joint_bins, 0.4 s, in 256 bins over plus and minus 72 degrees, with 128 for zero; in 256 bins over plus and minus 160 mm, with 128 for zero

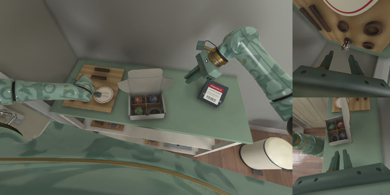R joints 55 25 -53 83 116 -106 -30, 469 -69 229, -16 50 -85, 95 32 1, 12. L joints 38 63 -84 105 30 -100 -4, 396 479 105, 48 67 -57, -88 39 -28, 49. Torso joints 485. Base. Head 15 60. Camera 91 17 665, 48 13 -87, 26 -97 0

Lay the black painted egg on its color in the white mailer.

128 128 128 128 128 128 128 28 134 126 122 108 121 140 98 112 128 128 128 128 128 128
